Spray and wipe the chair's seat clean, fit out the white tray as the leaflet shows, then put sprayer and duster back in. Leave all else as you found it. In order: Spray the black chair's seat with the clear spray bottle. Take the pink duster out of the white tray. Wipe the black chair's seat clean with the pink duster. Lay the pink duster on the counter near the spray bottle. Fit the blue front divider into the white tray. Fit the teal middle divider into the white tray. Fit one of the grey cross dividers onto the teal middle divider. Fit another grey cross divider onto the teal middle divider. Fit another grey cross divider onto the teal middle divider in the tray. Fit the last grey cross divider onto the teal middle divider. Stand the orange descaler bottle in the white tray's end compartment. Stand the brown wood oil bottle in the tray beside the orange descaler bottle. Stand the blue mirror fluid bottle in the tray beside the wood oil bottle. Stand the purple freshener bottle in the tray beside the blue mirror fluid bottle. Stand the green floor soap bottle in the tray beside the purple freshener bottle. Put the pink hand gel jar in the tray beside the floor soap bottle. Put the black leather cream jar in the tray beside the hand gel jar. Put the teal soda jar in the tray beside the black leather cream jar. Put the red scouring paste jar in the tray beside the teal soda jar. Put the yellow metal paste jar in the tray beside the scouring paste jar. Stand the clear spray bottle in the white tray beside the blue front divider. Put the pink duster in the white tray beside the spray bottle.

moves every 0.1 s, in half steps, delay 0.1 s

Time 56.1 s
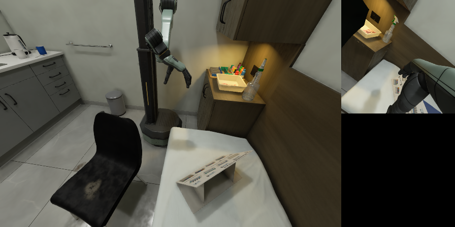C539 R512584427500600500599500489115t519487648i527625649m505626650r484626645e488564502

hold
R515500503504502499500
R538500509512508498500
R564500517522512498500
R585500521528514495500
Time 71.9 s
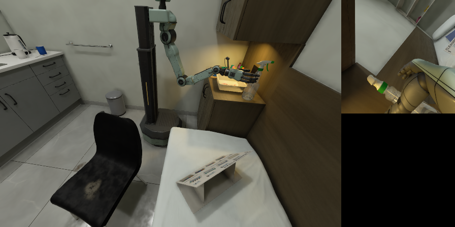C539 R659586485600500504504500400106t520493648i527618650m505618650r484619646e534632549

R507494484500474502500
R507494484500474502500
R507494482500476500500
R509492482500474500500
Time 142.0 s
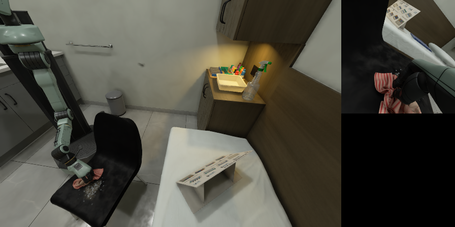C539 R366733353506600496589493456000t518545648i534557649m505560650r483559646e294666439

R469510412
R467512409
R465514411
R469516422
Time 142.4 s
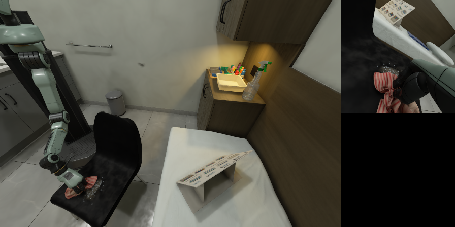C539 R361732334507600496589492456000t518545648i534557649m505560650r483559646e297662426

R497518482
R527516546
R543516579
R546514583
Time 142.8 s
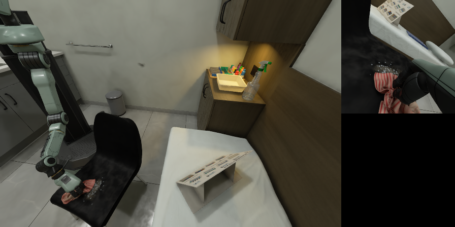C539 R362732333506600496589493455000t518545648i534557649m505560650r483559646e298660421

R548510581
R548510581
R548510581
R541508568
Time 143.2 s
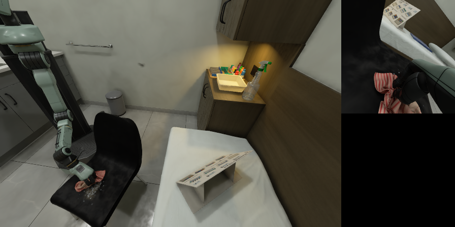C539 R373733351506600496589493455000t518545648i534557649m505560650r483559646e297664434

R511508506
R481508442
R465510411
R462514405
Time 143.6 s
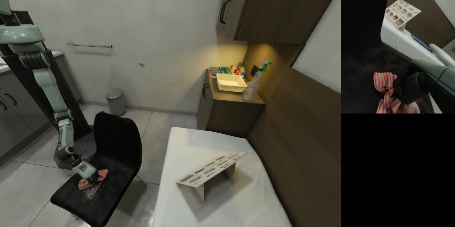C539 R374733348506600496589493456000t518545648i534557649m505560650r483558646e298664434

R460516406
R458518408
R458518408
R463518420
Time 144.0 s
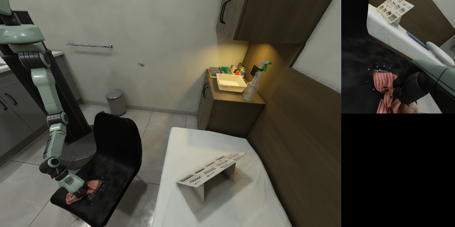C539 R366731327507600496589492456000t518545648i534557649m505561650r483558646e301658417

R495518483
R530516553
R547514591
R550514594
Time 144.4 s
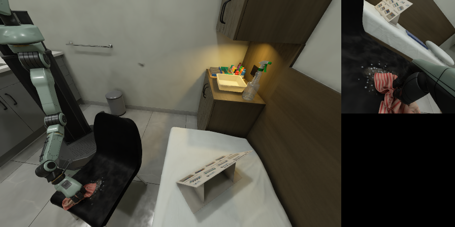C539 R368731327506600497589493455000t518545648i534557649m505561651r483558646e302656413

R551512590
R551512588
R551510588
R548508583
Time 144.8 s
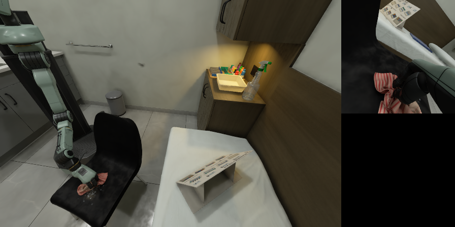C539 R379733346506600496589493455000t518545648i534557649m505561651r483558646e302662428

R530506551
R512504518
hold
hold
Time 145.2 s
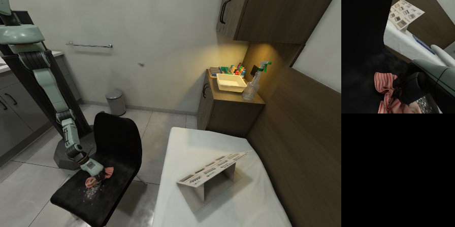C539 R384733355506600496589493455000t518545648i534557649m505561651r483558646e301664434

R497504494
R482506461
R470510424
R463512409
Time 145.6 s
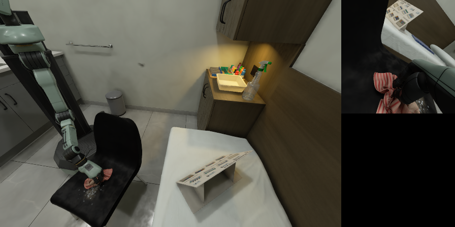C539 R382733350506600496589493456000t518545648i534557649m505561650r483558646e302663432

R460516406
R458518408
R458520408
R456520406
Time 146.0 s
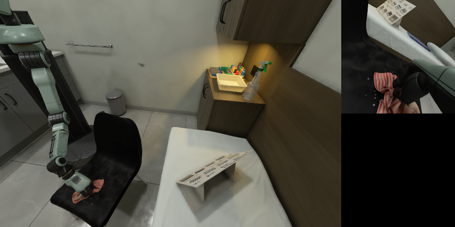C539 R375732329507600496589492456000t518545648i534557649m505561650r483558646e305657416

R463520420
R495520485
R529516556
R547514591
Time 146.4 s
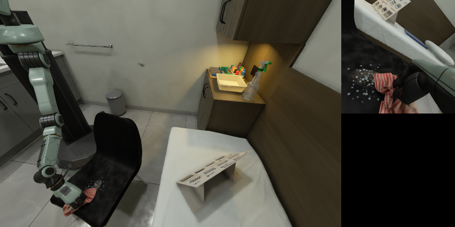C539 R372731318506600497589493455000t518545648i534557649m505561651r483558646e307649403

R552514594
R551512590
R551510588
R551508588
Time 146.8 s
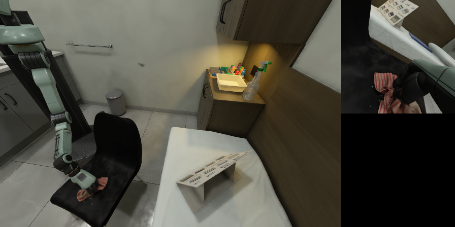C539 R383732338506600496589493455000t518545648i534557649m505561651r483558646e307658419

R545508575
R514508512
R481508444
R465510411
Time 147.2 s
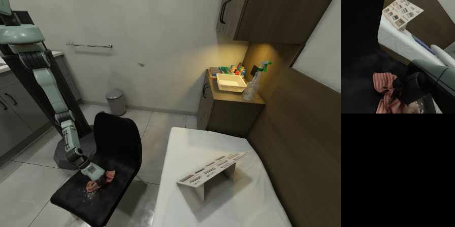C539 R389733346506600496589493456000t518545648i534557649m505561651r483558646e307660427

R462514405
R460518406
R458518408
R458518408
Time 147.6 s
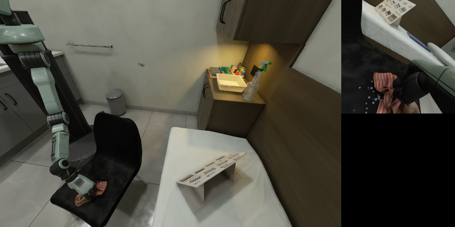C539 R382732325507600496589492456000t518545648i534557649m505561650r483558646e310652410

R467510413498500498500
R495522487500500500500
R529520560
R549518599
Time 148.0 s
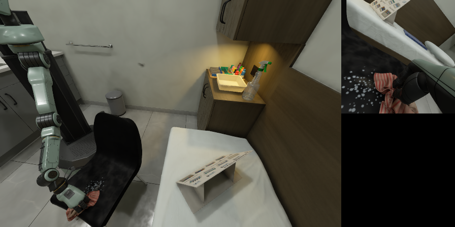C539 R379731315507600496589492455000t517545648i534557649m505561651r483558646e312641395

R555516598
R554514594
R548512581
R513510516
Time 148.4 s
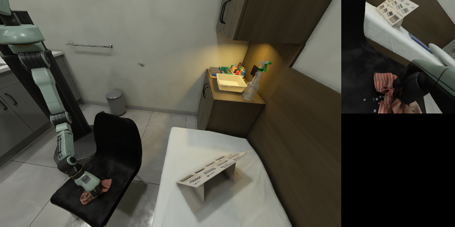C539 R391732335506600496589493455000t518545648i534557649m505561651r483558646e312653413

R476510448
R455512413
R451516410
R458498394496500499500
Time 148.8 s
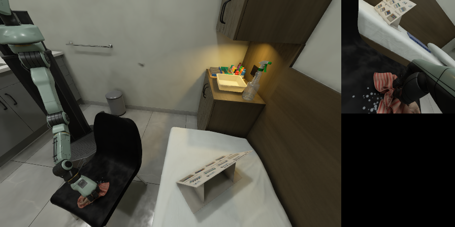C539 R387732324507600496589492455000t518545648i534557649m505561651r483558646e314649407

R469490402493500497500
R474520468502500502500
R482526514507500503500
hold
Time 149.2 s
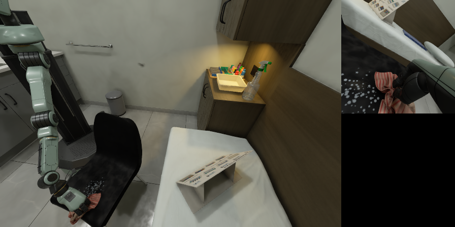C539 R381731310507600496589492455000t517546648i534557649m505562651r483559646e316633388

hold
hold
hold
hold
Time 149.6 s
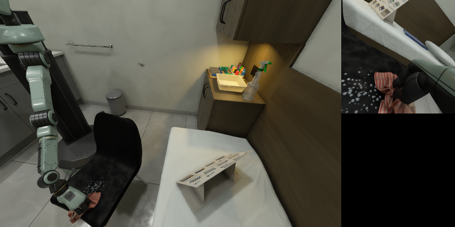C539 R380731310507600496589492455000t517546648i534557649m505561651r483559646e317631387

hold
R492558569511498506500
R490594642525498512500
R498602675523498514500
R504510497500500502500
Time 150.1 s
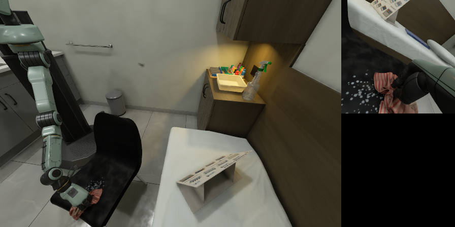C539 R381732319504600501589497455000t517548647i534557649m505562650r483558646e314642397

R501510461506500497500
R500512478
R493514505
hold
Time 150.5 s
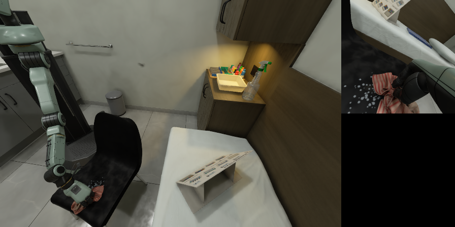C539 R382731320503600501589498454000t517546648i534557649m505562650r483558646e314644400

R496516501
R494514501
R499514516500500498500
R512514543495498495500
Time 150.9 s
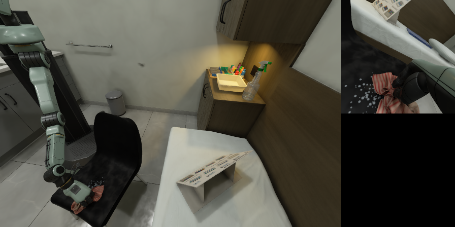C539 R382731320503600502589498454000t517547648i534557649m505562650r483558646e314644399

R523512569493498495500
R532512582
R538512582
R537510579
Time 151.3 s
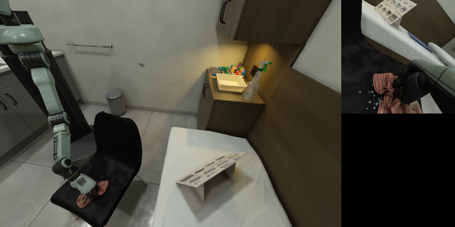C539 R386732331506600497589493455000t517547648i534557649m505562651r483558646e311653413

R520510551
R489510494
R464510450
R453512434
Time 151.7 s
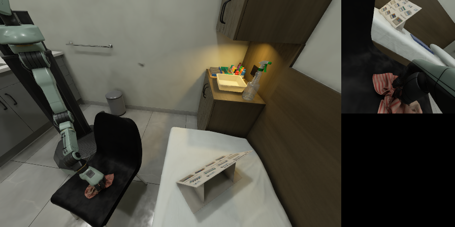C539 R390733340506600497589493455000t517547648i534557649m505562651r483558646e310657419

R449516432
R447518433
R460518463
R490518522
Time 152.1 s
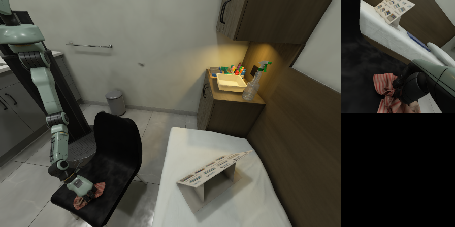C539 R381732325507600497589492455000t517547648i534557649m505562651r483558646e310651408

R515518568
R524516587
R526512585
R528510584
